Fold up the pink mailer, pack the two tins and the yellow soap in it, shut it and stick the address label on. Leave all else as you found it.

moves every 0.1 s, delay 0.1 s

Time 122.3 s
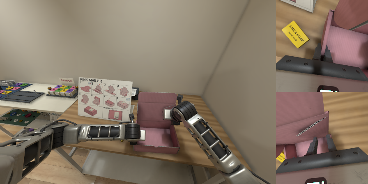C535 R547612341505584554600499492030e580594256 L497636326502590543600501493009e424582296

hold
hold
hold
R502501498
R511501485497500502500
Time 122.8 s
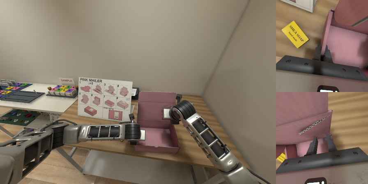C535 R547611341504584554600500493030e581594256 L497636326502590543600501493009e424582296

R521502472494500506500
R526505473494500514500
R526506479495500520500
R522504470497499518500
R515502460499499512500
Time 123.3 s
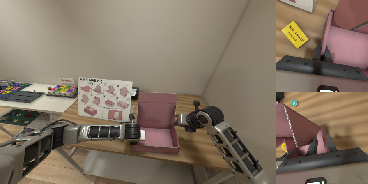C535 R559613326482587546597524493030e592597240 L497636325503590543600501492009e424582296

R507501471499500505500
hold
R500501500
hold
hold
hold
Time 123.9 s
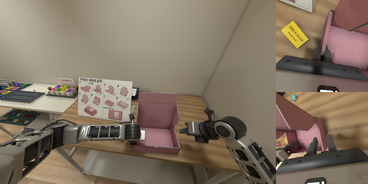C535 R561614319478586545596528492030e594598232 L497636325503590543600501492009e424582296

R500500500
hold
hold
hold
R500500500
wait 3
R512502494497501493500
R524503489495502485500 L502502500
R528503487494502482500 L511502501499501500500
R526503488494502482500 L522502502499502500500
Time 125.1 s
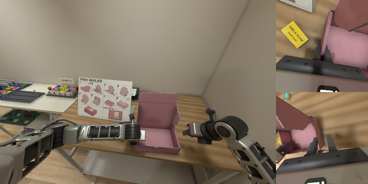C535 R568614316492591541599514490030e598595233 L498636326503590543600501492009e426582297

R516502493496502489500 L527502502499503500500
L527502501499503500500
L526502501499503500500e525500506
L525502501
L516502501
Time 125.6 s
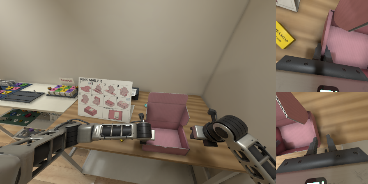C535 R574615313505593537599500487030e600594234 L512636327505590542599501488009e439584300

L506502500499501500500
R500500500
hold
L500500500500500500500
hold
hold
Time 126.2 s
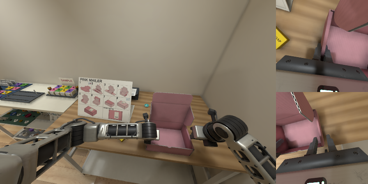C535 R574615313505593537599500487030e600594233 L515636327505590542599500487009e440584299

hold
L500500501500500500521
hold
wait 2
L500499499
L500484492
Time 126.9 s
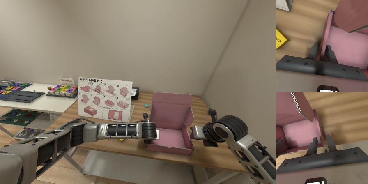C535 R574615313505593537599500487030e600594233 L515636327505590542599500487030e440584299

L498465484500500501500
L491458485499503501500
L481461491499506501500
L469468501498511501500e466479507
L460476508497515502500e452475503
